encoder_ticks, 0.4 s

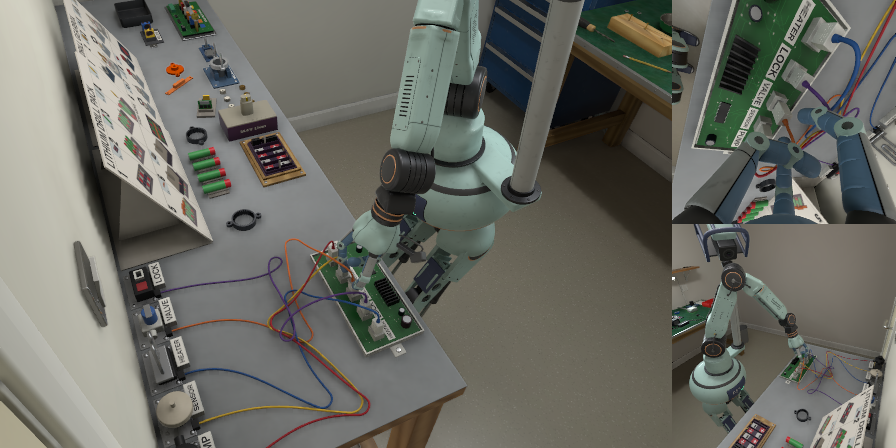R joints -43 16 123 137 -26 -101, 356 272 78, 32 1 -95, 95 0 32, 38, tips 0 29 103, 23 13 147, -23 13 147. Torso joints 261. Base. Camera 696 819 901, -32 -61 -73, -90 43 3
1562,2227,3445,3612,1747,893,38,0,29,103,23,13,147,-23,13,147,261,0,0,2048

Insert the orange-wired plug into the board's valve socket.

1562,2228,3444,3617,1744,886,26,0,29,102,14,8,148,-14,8,148,261,0,0,2048
